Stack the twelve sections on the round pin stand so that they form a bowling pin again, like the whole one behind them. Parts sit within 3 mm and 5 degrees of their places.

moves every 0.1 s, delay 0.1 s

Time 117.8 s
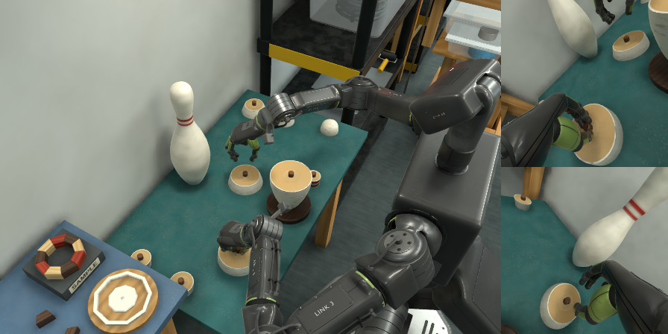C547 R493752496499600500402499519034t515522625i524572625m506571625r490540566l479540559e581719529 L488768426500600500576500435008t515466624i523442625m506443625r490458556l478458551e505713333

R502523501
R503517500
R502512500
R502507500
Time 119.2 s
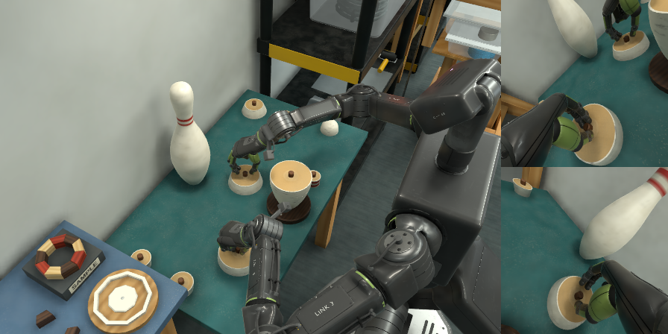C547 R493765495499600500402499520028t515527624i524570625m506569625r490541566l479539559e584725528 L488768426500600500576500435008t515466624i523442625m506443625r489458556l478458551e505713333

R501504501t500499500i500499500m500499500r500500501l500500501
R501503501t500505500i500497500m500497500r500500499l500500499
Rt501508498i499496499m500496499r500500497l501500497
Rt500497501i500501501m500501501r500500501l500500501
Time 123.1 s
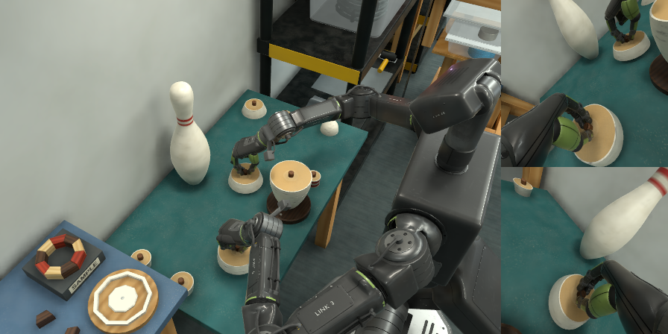C547 R494765495499600500402499520007t515535624i524557625m506558625r490543556l478542551e584726528 L487765425500600500576500435008t515465624i524442626m506444625r490457556l478458551e505712332

R504496504 L501495501
R506494510 L501492501
R509492516 L501489501
R513493521 L500484500
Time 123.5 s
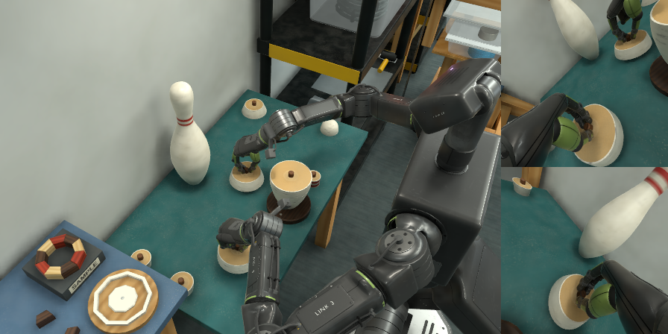C547 R495764497499600500402499520007t515535624i524557625m506558625r490543556l478542551e586726529 L487764426500600500576500435008t515465624i524442626m506444625r490457556l478458551e505712332

R516495525 L501478500
R518498525 L503473501500502500500
R518499524 L505470502500503500500
R517499524 L506467504500503500500
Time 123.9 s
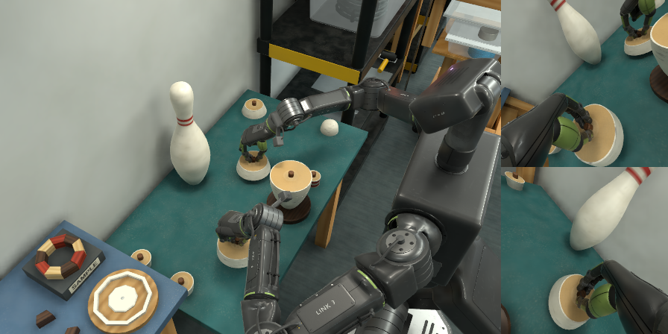C547 R501763507499600500402499520007t515535624i524557625m506558625r490543556l478542551e595723535 L488755426500600500575500434008t515465624i524442626m506444625r490457556l478458551e504709332

R516498525 L508466508500503500500
R516498525 L510467512500503500500
R516498524500500499500 L511469514499503500500
R515499522 L511469513500503500500e490487517
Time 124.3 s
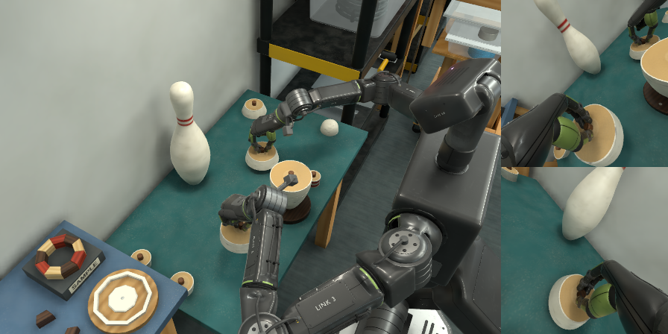C547 R508763518499600500402499520007t515535624i524557625m506558625r490543556l478542551e604721539 L491742429500600500572500431008t515465624i524442626m506444625r490457556l478458551e502704336

R513499519 L511469513500504500500
R511498515 L512470514500504500500
R508496513 L514472517500503500500
R505498508 L518481520500503500500
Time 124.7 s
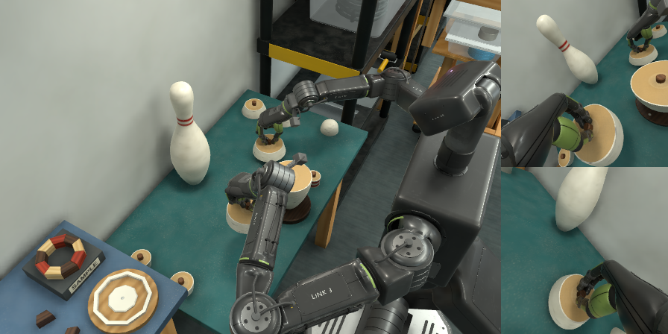C547 R514763527500600500402500520007t515535624i524557625m506558625r490543556l478542551e611720542 L496729435500600500568500427008t515465624i524442626m506444625r490457556l478458551e498699344

R503498505m500495498 L520488523500503500500
L521494524500503500500
L522497525500503500500
L522499525500503500500
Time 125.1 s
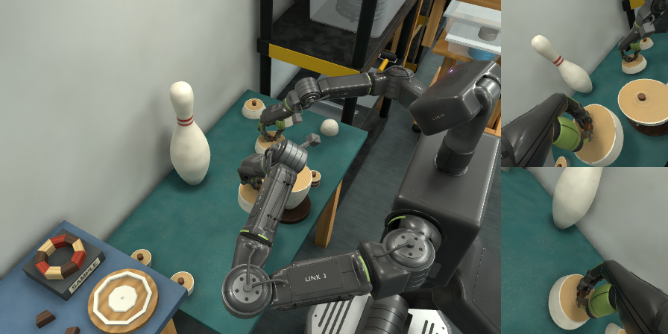C547 R516763530500600500402500520007t515535624i524557625m506558625r490543556l478542551e613719542 L504723445500600499565500424008t515465624i524442626m506444625r490457556l478458551e494696357

L521499524501504500500e497495530
L520499523501504500500t501488496i498506498
L520499522501503500500
L520501521500502500500
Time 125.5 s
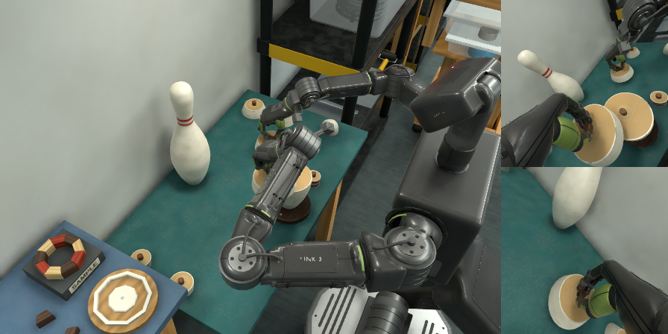C547 R516762530500600500402500520007t515535624i524557625m506558625r490543556l478542551e613718542 L513723457500600500561500421008t515465624i524442626m506444625r490457556l478458551e493694371

L518499520500502500500
L516498517500502500500
L513498513
L511500510
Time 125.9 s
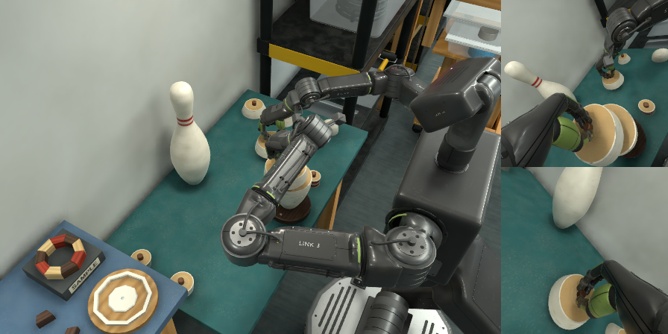C547 R516763530500600500402500520007t515535624i524557625m506558625r490543556l478542551e613718542 L522724466500600499558499419008t515465624i524442626m506444625r490457556l478458551e494693383

L508502507501500500500
L505503504
L503503502
L502502500
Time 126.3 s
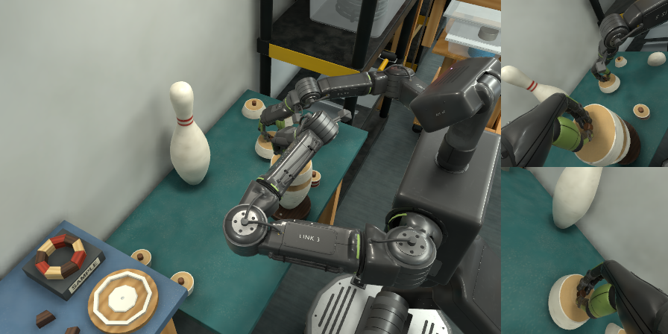C547 R516763530500600500402500520007t515535624i524557625m506558625r490543556l478542551e613718542 L525725470500600500558500419008t515465624i524442626m506444625r490457556l478458551e495694388

L501501499
hold
hold
hold
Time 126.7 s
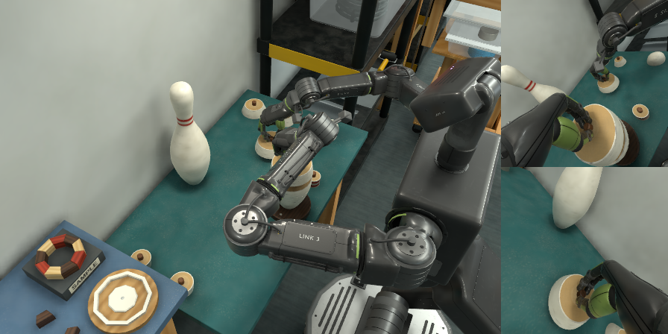C547 R516763530500600500402500520007t515535624i524557625m506558625r490543556l478542551e613718542 L525726470500600500558500418008t515465624i524442626m506444625r490457556l478458551e495695389

hold
hold
R500498498 L500498498
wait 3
L501499498
L501499498501500501500
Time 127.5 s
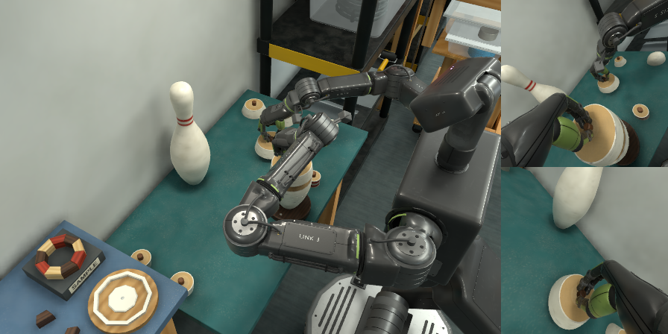C547 R516763529500600500402500520007t515535624i524557625m506558625r490543556l478542551e613718542 L525726470500600500558500418008t515465624i524442626m506444625r490457556l478458551e495695389

L501499497502500501500
L501499497503500501500
L501500498503500501500
L502500498
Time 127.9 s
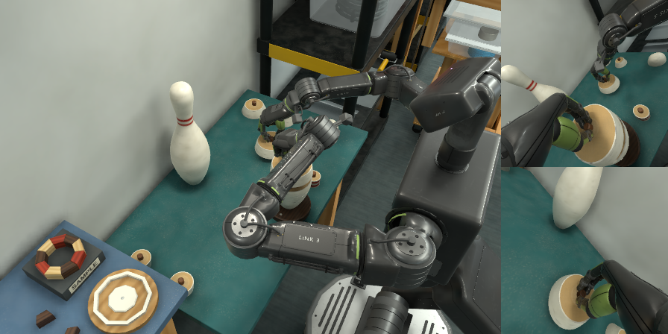C547 R516763529500600500402500520007t515535624i524557625m506558625r490543556l478542551e613718542 L525727469499600502558503419008t515465624i524442626m506444625r490457556l478458551e495695388

Ri498492497m501495498 L502500498
L501500499
L500501499
L500501499
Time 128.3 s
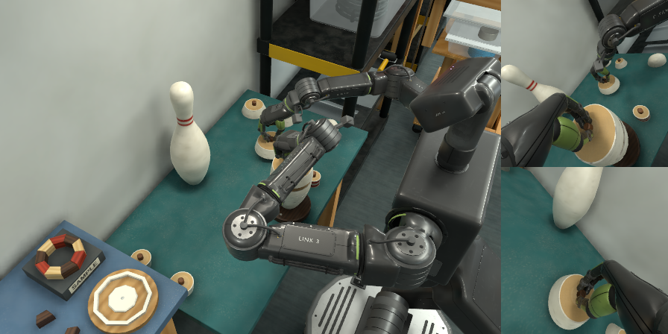C547 R516763529500600500402500520007t515535624i524557625m507558625r490543556l478542551e613718542 L526728469498600504558504419008t515465624i524442626m506444625r490457556l478458551e495696387

L500501499
L501501499
L501501498
L501500498
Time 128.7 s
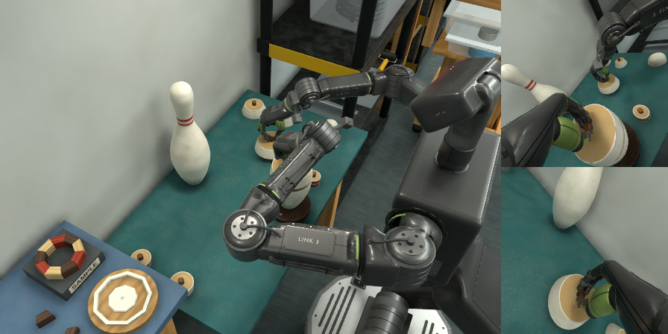C547 R516763529500600500402500520007t515535624i524557625m507558625r490543556l478542551e613718542 L526729469498600504558504419008t515465624i524442626m506444625r490457556l478458551e495697387

L501501498
L501502498
L501502499
L501501499
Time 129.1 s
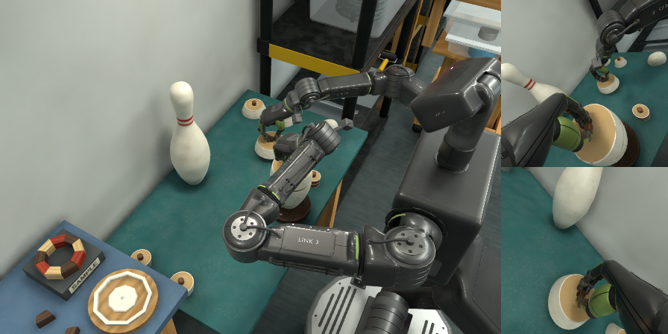C547 R516763529500600500402500520007t515535624i524557625m507558625r490543556l478542551e613718542 L526730469498600504558504419008t515465624i524442626m506444625r490457556l478458551e495698387

L501501499
L500501498
L500500498
L500500499
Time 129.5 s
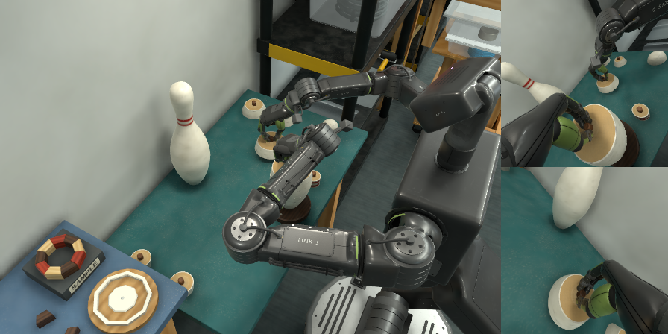C547 R516763529500600500402500520007t515535624i524557625m507558625r490543556l478542551e613718542 L526731469498600504558504419008t515465624i524442626m506444625r490457556l478458551e495699387

L501500499
L501501498e500498500
L500498499
hold
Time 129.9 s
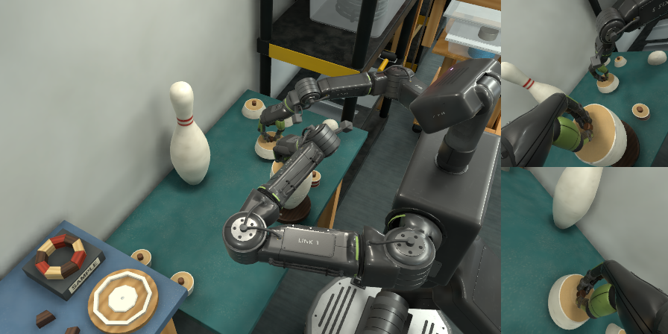C547 R516763529500600500402500520007t515535624i524557625m507558625r490543556l478542551e613719542 L526731469498600504558504419008t515465624i524442626m506444625r490457556l478458551e495698387

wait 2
Lt499488496
hold
L501499498t500494498i499503499m500504498
R500496499 Lt501500500i500500501m500501500
R500493499 L500498498t500502500i500498500m500498500
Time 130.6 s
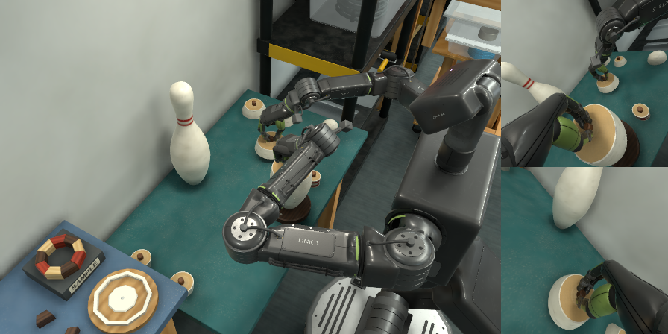C547 R516763529500600500402500520007t515535624i524557625m507558625r490543556l478542551e613719542 L526731469498600504558504419008t515466624i524442626m506444625r490457556l478458551e495698387

R500489498 L500496498t500504500i500496500m500496500
R501485498 L499492498t500510500i500489499m500487500r500501502l500501501
R501481500 L498486496t500512500i500486499m500485500r500500504l501502505
R500477500 L491484492t500508500i500491499m500490500r500501504l500501503
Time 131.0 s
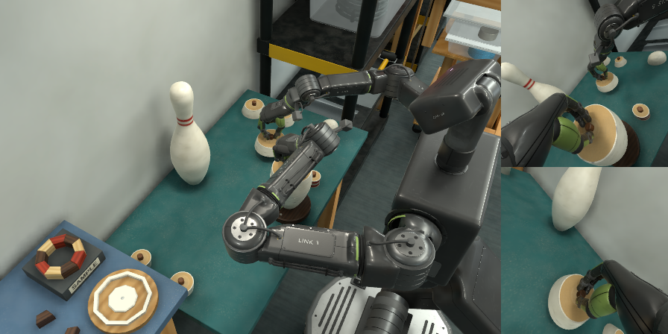C547 R516759529500600500402500520007t515535624i524557625m507558625r490543556l478542551e613718542 L525730469498600504558504419018t515470624i524437626m506439625r490457556l478458551e494697386

R500473498500499500500 L481486487500499500500t499503500l501502505
R501470495500498500500 L472491482500496500500i500501500r500503504l500501504
R501468492500498500500 L466498478500492500500r500502504
R502467489 L462503477500490500500r500501504
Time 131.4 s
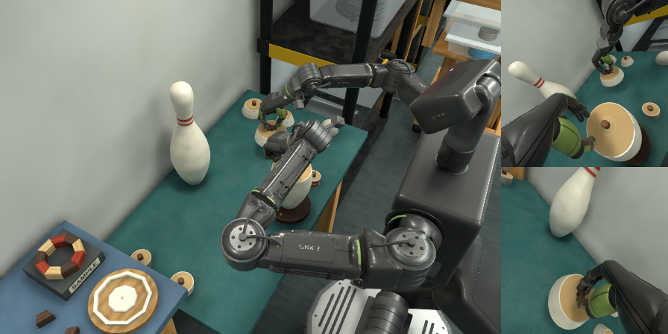C547 R516748529500600500402500519007t515535624i524557625m507558625r490543556l478542551e612714543 L517724464498600504560504420035t515478624i524428625m506429625r490459561l478461557e493695379

R502468486500498500500 L460503477500489500500l501500501
R503468484 L459503476500488500500r500500502l501500501e502501471
R504468482500498500500 L459505475499488500500
R504468480500498500500 L459508476499488499500
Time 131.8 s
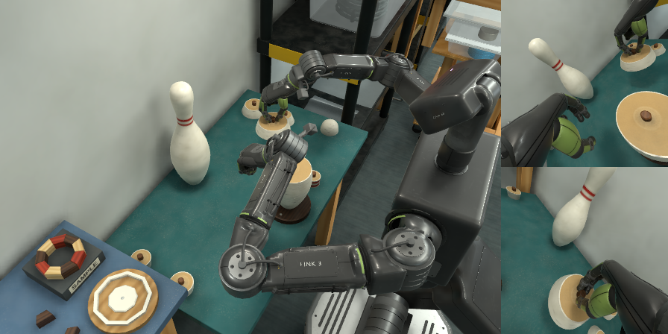C547 R516735523500600500401500516007t515535624i524557625m507558625r490543556l478542551e609709544 L500726455498600503573504431034t515478624i524429625m506429625r490460565l479461559e493697365

R504469481500498499500 L459511481500488499500
R505469480500498500500t502513496 L458512484500488500500
R506472477500498500500 L457515485499488500500
R506479474500498500500 L457515485499488500500
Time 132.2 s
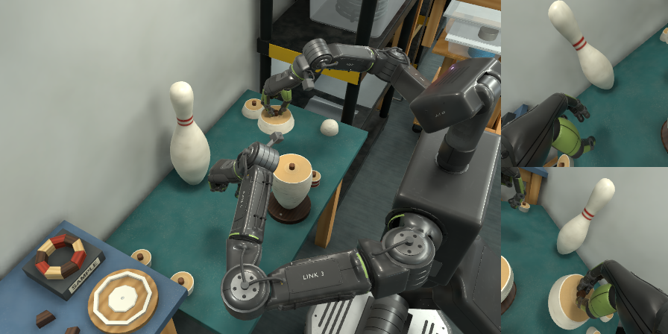C547 R518721515499600500401500513007t515535624i524557625m507558625r490543556l478542551e605703543 L480731446499600502584502446034t515478624i524429625m506429625r490460566l479461559e494699356

R506485470500498500500 L458514485499488500500
R506491468500498500500 L458512486500488501500
R506497467500498500500 L459512486500489501500
R506499466500498500500 L462513487500489500500e499501503
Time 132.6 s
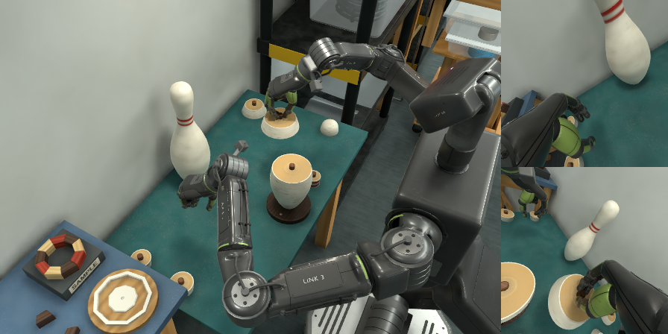C547 R520715502499600500401499510007t515535624i524557625m507558625r490543556l478542551e599700542 L461738440500600501593501462034t515478624i524429625m506429625r490460566l479461559e495702355

R507498466 L464513488500489500500
R508498468500498499500 L467512490500491501500
R507497469 L470512491499492501500
R507498471499498500500 L474511492499493500500
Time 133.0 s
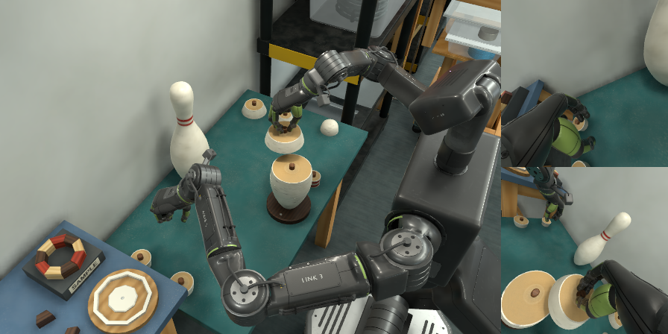C547 R523715488500600500400500507007t515535624i524557625m507558625r490543556l478542551e591699539 L444744435500600500597500477034t515478624i524429625m506429625r490460566l479461559e495704357

R507499474 L479508493500495500500
R506500478500499500500 L484505495
R505500480 L489503497
R504501484 L493501498
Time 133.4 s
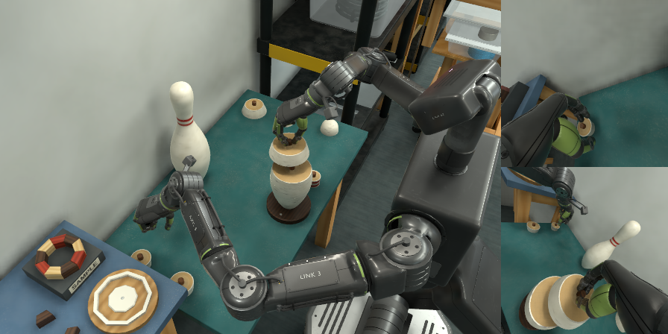C547 R525715476500600500400500505007t515535624i524557625m507558625r490543556l478542551e584698535 L434749432501600499599499485034t515478624i524429625m506429625r490460566l479461559e494705360

R503503488 L497499499
R502504492 L500499500
R502504496
R503503498
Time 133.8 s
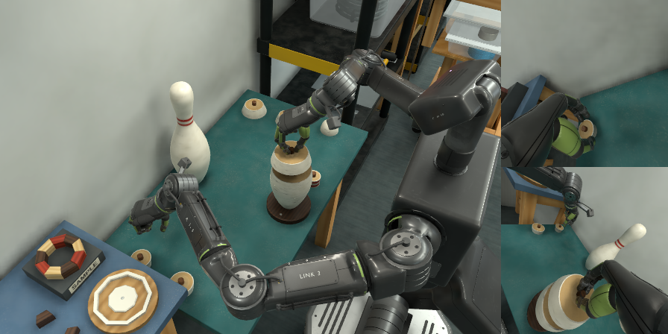C547 R526717470500600500400500505007t515535624i524557625m507558625r490543556l478542551e581698533 L432749432500600500599500484034t515478624i524429625m506429625r490460566l479461559e494705360

hold
R501499500
R501499500
hold
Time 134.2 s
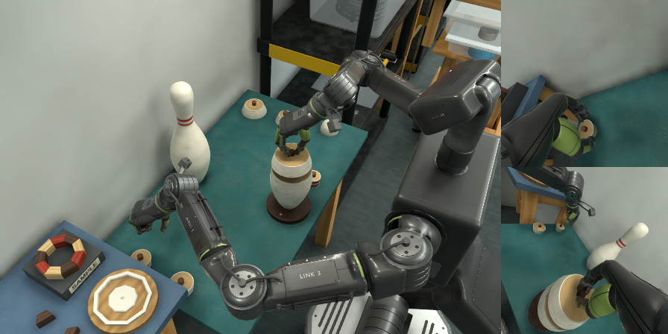C547 R526718470500600500400500505007t515535624i524557625m507558625r490543556l478542551e581698533 L432749432500600500599500484034t515478624i524429625m506429625r490460566l479461559e494705360

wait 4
R502499501 L501498501
L501498502
R501498501
hold
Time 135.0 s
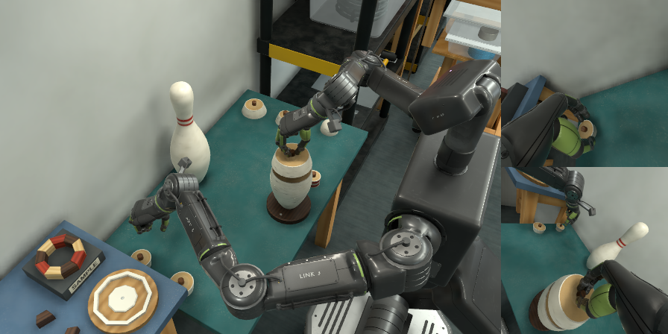C547 R526718470500600500400500505007t515535624i524557625m507558625r490543556l478542551e581699533 L432749432500600500599500484034t515478624i524429625m506429625r490460566l479461559e494705361

hold
hold
R502500499
R502501498
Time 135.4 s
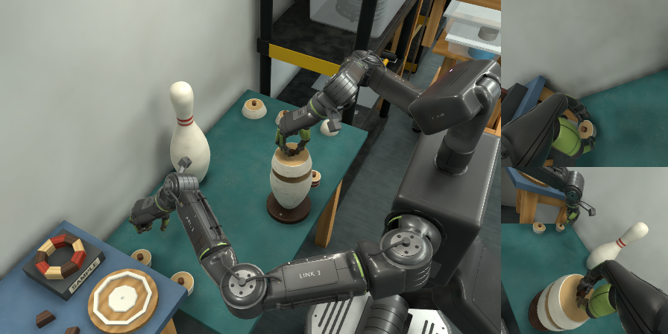C547 R526718470500600500400500505007t515535624i524557625m507558625r490543556l478542551e581698533 L432749432500600500599500484034t515478624i524429625m506429625r490460566l479461559e494705361

R502501498
R502501499
hold
R501501501
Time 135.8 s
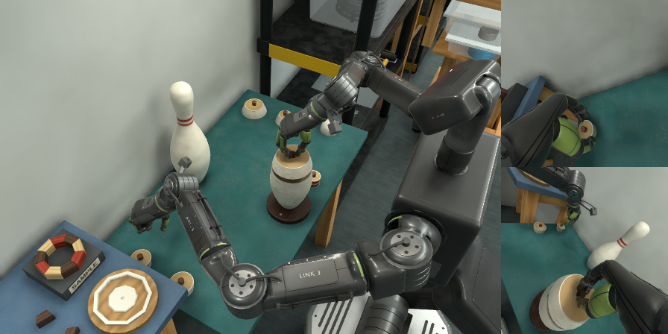C547 R526719469500600500400500505007t515535624i524557625m507558625r490543556l478542551e581699533 L432749432500600500599500484034t515478624i524429625m506429625r490460566l479461559e494705361

hold
R502500500
R502501500
R501502500
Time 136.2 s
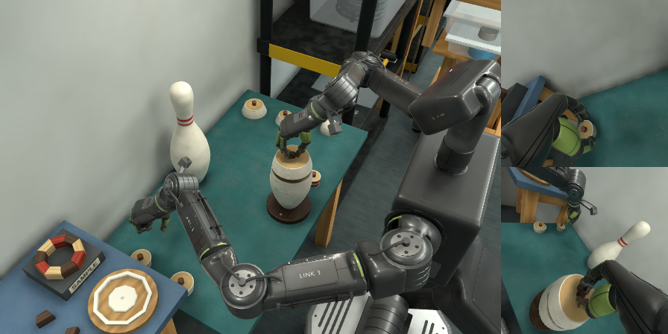C547 R527720470500600500400500505007t515535624i524557625m507558625r490543556l478542551e581699533 L432749432500600500599500484034t515478624i524429625m506429625r490460566l479461559e494705361

R501501500
R502500499
R502501499
R501502500
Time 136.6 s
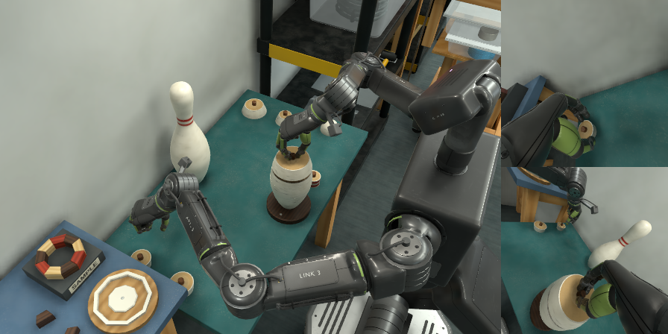C547 R527721469500600500400500505007t515535624i524557625m507558625r490543556l478542551e581700533 L432749432500600500599500484034t515478624i524429625m506429625r490460566l479461559e494705361

R501503500
R501503500
hold
R501500500
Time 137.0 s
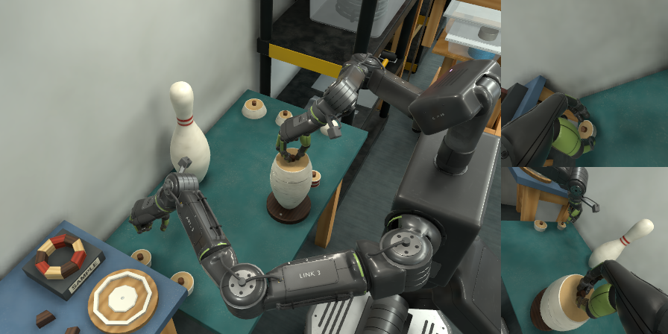C547 R527723470500600500400500505007t515535624i524557625m507558625r490543556l478542551e581701533 L432749432500600500599500484034t515478624i524429625m506429625r490460566l479461559e494705361

R501500500
R502500500
R502500500
R501500500
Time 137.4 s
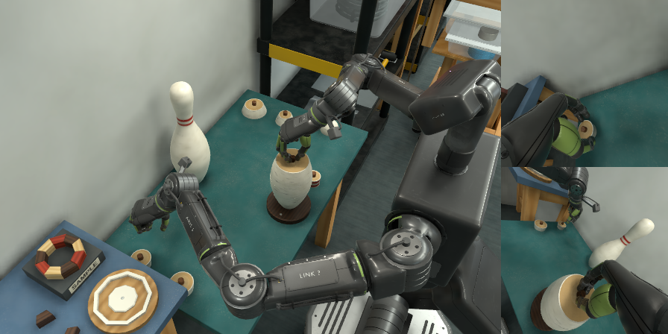C547 R527724469500600500400500505007t515535624i524557625m507558625r490543556l478542551e582702533 L432749432500600500599500484034t515478624i524429625m506429625r490460566l479461559e494705361

R501501500
hold
R501498500
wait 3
Rt503514496i498493498m499494498
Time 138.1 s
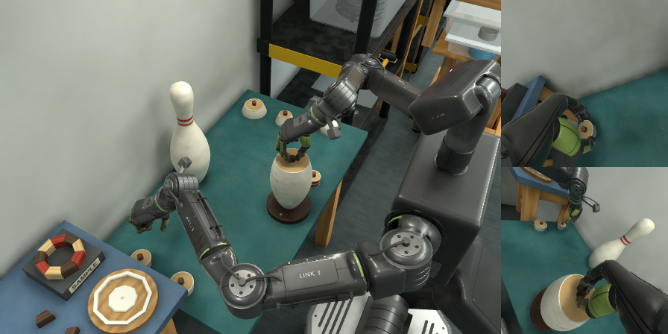C547 R527723469500600500400500505007t515535624i524557625m507558625r490543556l478542551e582701533 L432749432500600500599500484034t515478624i524429625m506429625r490460566l479461559e494705361

hold
R501499500t501508498i499496499m500497499
Rt500501500i500499500m501500500
Rt500498500i500502500m501502500
Rt500496500i500504500m500504500
Rt500491499i500510499m500510499r500499502l500499501
Rt500487499i500515499m499513499r500498504l500499504
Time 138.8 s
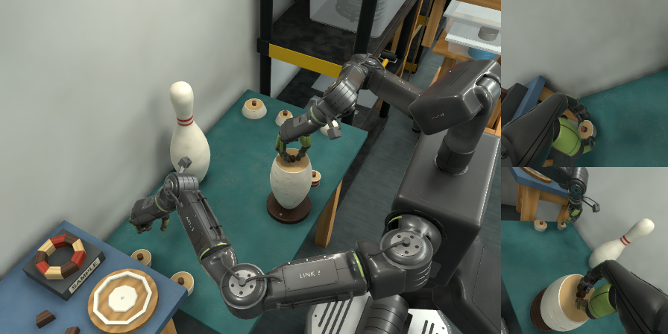C547 R527723469500600500400500505014t515532625i524560626m507561626r490543556l478542551e582701533 L432749432500600500599500484034t515478624i524429625m506429625r490460566l479461559e494705361

Rt500491500i500510500m500509500r501497505l501498506
Rt500496500r500498506l501500504
Rr500500504l500500502
Ri500499500r500500504l500500502
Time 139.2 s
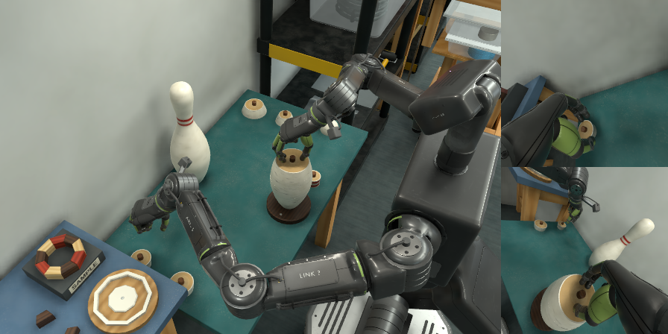C547 R527723469500600500400500505035t515522624i524572626m507572625r490540562l478540556e582701533 L432749432500600500599500484034t515478624i524429625m506429625r490460566l479461559e494705361

Rr500500502
R502497500r500500502
R502494501r500500502l500500501
R501490503l500500501
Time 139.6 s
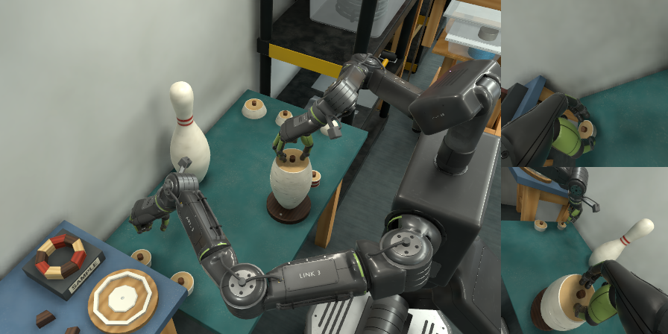C547 R527723469500600500400500505034t515522624i524571626m507572625r490540565l478540558e582701533 L432749432500600500599500484034t515478624i524429625m506429625r490460566l479461559e494705361

R500487507
R498486513
R496488520l501499501
R495491529500502500500
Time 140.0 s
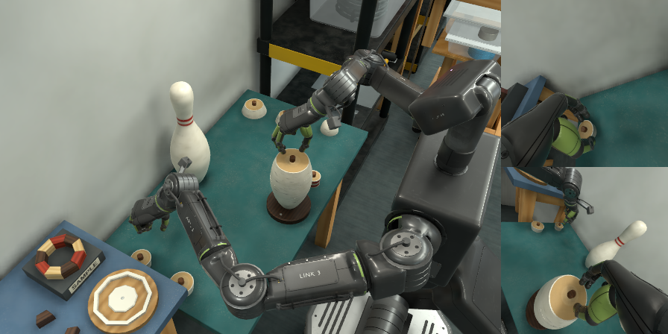C547 R526718474500600500400500505034t515522624i524571626m507572625r490540566l478540559e583699535 L432749432500600500599500484034t515478624i524429625m506429625r490460566l479461559e494705361

R493495536500504500500
R490498540500507500500
R489500543500509500500
R490502547500509501500
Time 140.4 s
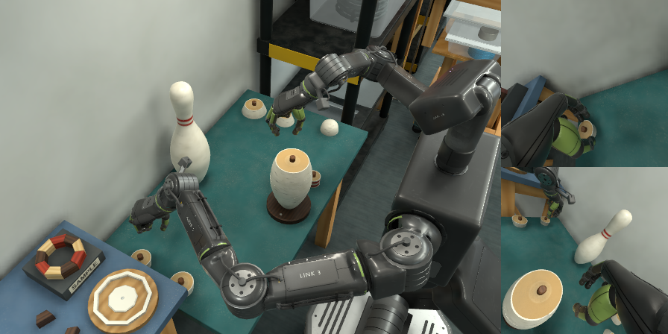C547 R522716490500600499401500513034t515522624i524571626m507572625r490540566l479539559e591699539 L432749432500600500599500484034t515478624i524429625m506429625r490460566l479461559e494705361

R491505548501509501500
R490509547501509500500
R490513544500510500500
R490515542500510501500
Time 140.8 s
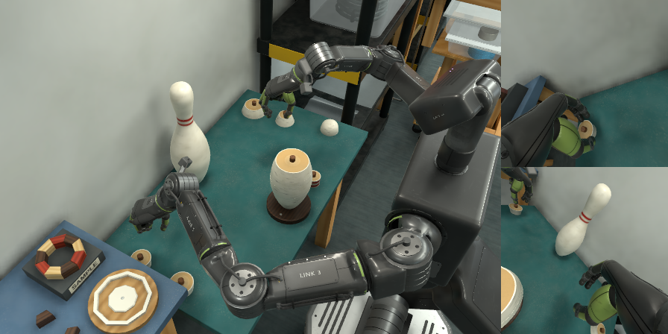C547 R518720511500600500404500527034t515522624i524571626m507572625r490540566l479539559e600701542 L432749432500600500599500484034t515478624i524429625m506429625r490460566l479461559e494705361

R490516541501509501500
R491518541501509500500
R491518543500510500500
R491517545500510500500
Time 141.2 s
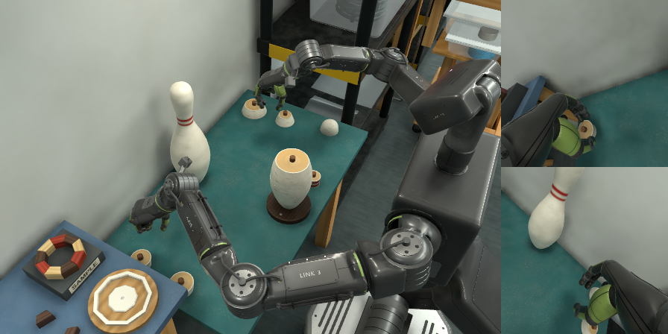C547 R513728530500600500409500540034t515522624i524571626m507572625r490540566l479539559e604704543 L432749432500600500599500484034t515478624i524429625m506429625r490460566l479461559e494705361

R492516545501509501500
R492517543501509501500
R493517541501509500500
R493517540501509501500
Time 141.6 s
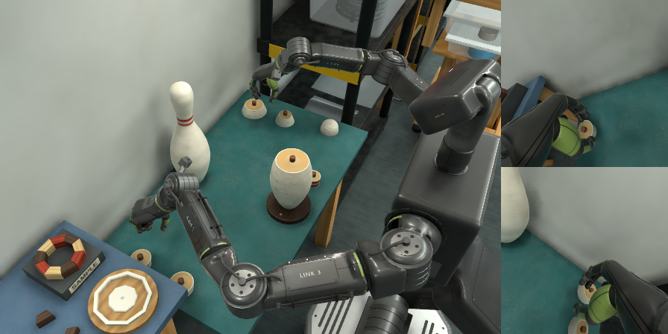C547 R510736550500600500415501553034t515522624i524571626m507572625r490540566l479539559e604706543 L432749432500600499599500484034t515478624i524429625m506429625r490460566l479461559e494705361

R492516540501509501500
R491515539500509500500
R490514537500509500500
R489515535501508501500
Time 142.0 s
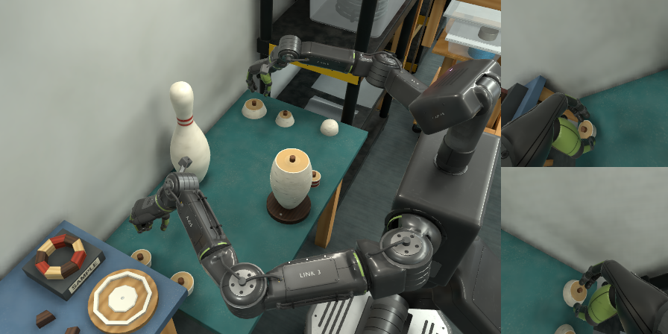C547 R506744568501600499423501564034t515522624i524571626m507572625r490540566l479539559e600707542 L432749432500600499599500484034t515478624i524429625m506429625r490460566l479461559e494705361

R490517530501507501500
R493520522501505501500
R496522514501503501500
R498522507
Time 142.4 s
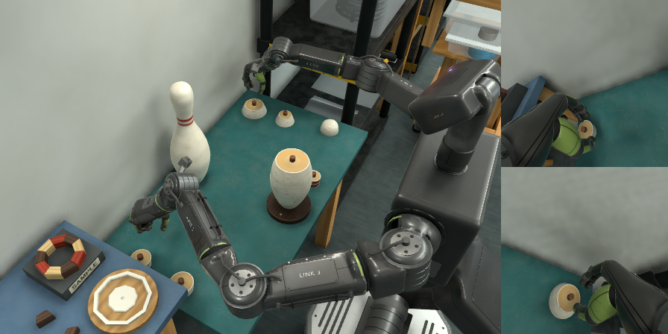C547 R503753581500600500430500571034t515522624i524571626m507572625r490540566l479539559e592709538 L432749432500600499599500484034t515478624i524429625m506429625r490460566l479461559e494705361

R500520503
R500517501
R500513500
R501509499
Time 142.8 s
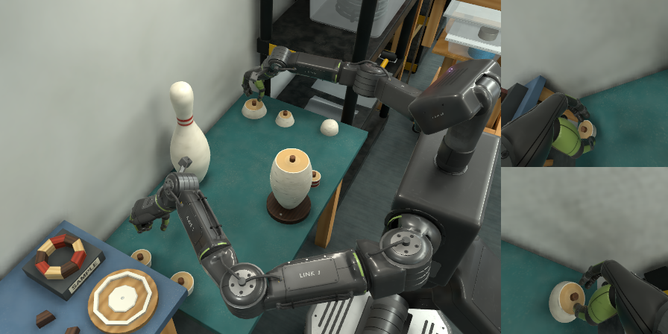C547 R502762583500600500430500571034t515522624i524571626m507572625r490540566l479539559e590712536 L432749432500600499599500484034t515478624i524429625m506429625r490460566l479461559e494705361

R501505499
R501503499
hold
hold
